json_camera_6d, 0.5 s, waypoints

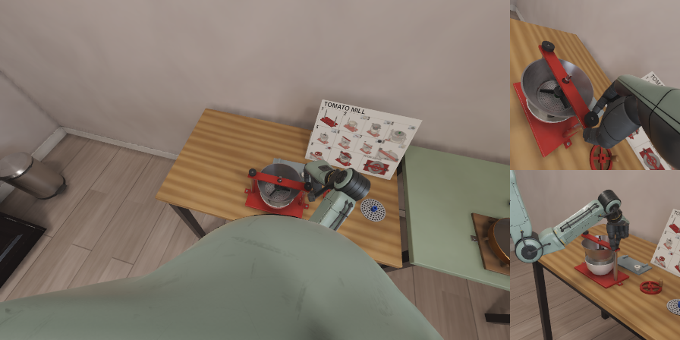R 209 59 835, 0 52 85, -24 -83 51, 21, tips 20 28 149, 20 83 150, 8 53 90, -13 48 79. Camera 941, 0 -52 -85
{"arm": {"position": [0.209, 0.059, 0.835], "rotation": [-0.972, 0.203, -0.121, -0.236, -0.830, 0.505], "gripper": 0.021, "thumb": [0.020, 0.028, 0.149], "index": [0.020, 0.083, 0.150], "middle": [0.008, 0.053, 0.090], "ring": [-0.013, 0.048, 0.079]}}

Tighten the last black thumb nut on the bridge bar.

{"arm": {"position": [0.208, 0.059, 0.836], "rotation": [-0.972, 0.204, -0.119, -0.236, -0.831, 0.504], "gripper": 0.021, "thumb": [0.020, 0.028, 0.149], "index": [0.020, 0.084, 0.150], "middle": [0.008, 0.053, 0.090], "ring": [-0.013, 0.048, 0.079]}}
